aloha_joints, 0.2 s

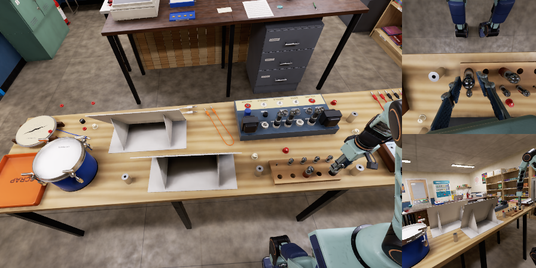R joints -43 30 -62 135 44 38 114, 356 -66 93, 0 -1 -100, -24 97 -1, 45. Torso joints 392. Base. Camera -17 503 945, 57 2 -82, -5 -100 -6
[-0.750, 0.521, -1.073, 2.359, 0.774, 0.664, 1.981, 0.32, 0.392, 0.000, 0.000, 0.000]

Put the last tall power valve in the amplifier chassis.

[-0.750, 0.520, -1.073, 2.359, 0.775, 0.663, 1.980, 0.15, 0.392, 0.000, 0.000, 0.000]
